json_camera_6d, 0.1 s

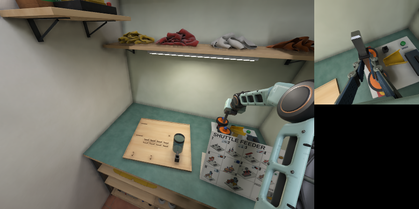R 502 53 816, 30 29 91, 90 25 -37, 15. Base. Camera 756, 0 -83 -56
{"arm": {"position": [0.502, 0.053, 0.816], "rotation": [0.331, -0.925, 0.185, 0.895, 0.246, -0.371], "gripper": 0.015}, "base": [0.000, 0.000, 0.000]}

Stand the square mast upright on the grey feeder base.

{"arm": {"position": [0.553, 0.053, 0.835], "rotation": [0.255, -0.960, 0.115, 0.928, 0.209, -0.309], "gripper": 0.000}, "base": [0.000, 0.000, 0.000]}
